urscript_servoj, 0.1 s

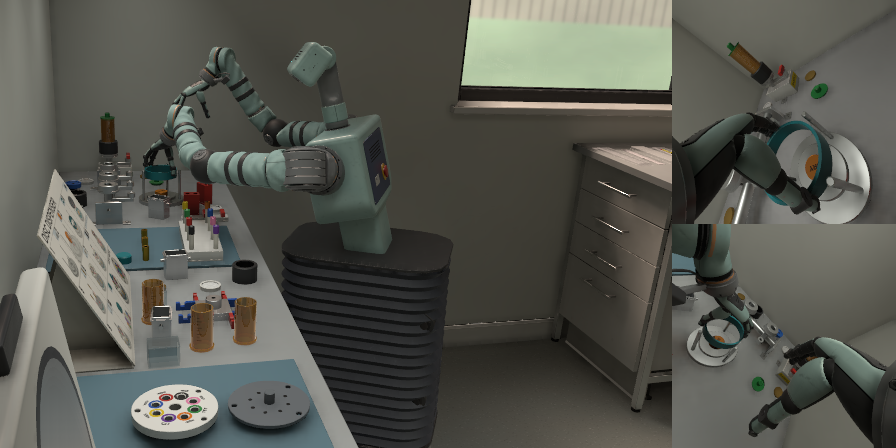R joints 80 45 2 80 107 -139 46, 639 -282 244, 0 0 -100, 87 50 0, 81, tips 13 -10 103, 18 89 104, 3 90 105. L joints 96 6 -41 52 64 -92 62, 667 -116 98, 0 1 -100, -94 35 0, 81, tips 13 12 102, 18 -92 102, 3 -91 104. Torso joints 139. Base. Camera -340 1918 713, 20 -92 -32, -97 -24 6
servoj([1.3955, 0.7771, 0.0386, 1.3949, 1.8737, -2.4234, 0.7945]) # right
rq_move(0) # right
set_thumb([0.013, -0.010, 0.103]) # right
set_index([0.018, 0.089, 0.104]) # right
set_middle([0.003, 0.090, 0.105]) # right
servoj([1.6841, 0.1102, -0.7215, 0.9129, 1.1179, -1.6099, 1.0822]) # left
rq_move(0) # left
set_thumb([0.013, 0.012, 0.102]) # left
set_index([0.018, -0.092, 0.102]) # left
set_middle([0.003, -0.091, 0.104]) # left
set_torso([0.139])
set_base([0.000, 0.000, 0.0000])

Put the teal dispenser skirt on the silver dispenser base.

servoj([1.3945, 0.7775, 0.0393, 1.3955, 1.8742, -2.4232, 0.7944]) # right
servoj([1.6436, 0.1055, -0.7416, 0.9222, 1.0803, -1.5674, 1.0783]) # left
rq_move(14) # left
set_thumb([0.012, 0.005, 0.103]) # left
set_index([0.017, -0.081, 0.105]) # left
set_middle([0.003, -0.087, 0.105]) # left
set_base([0.000, 0.000, -0.0003])
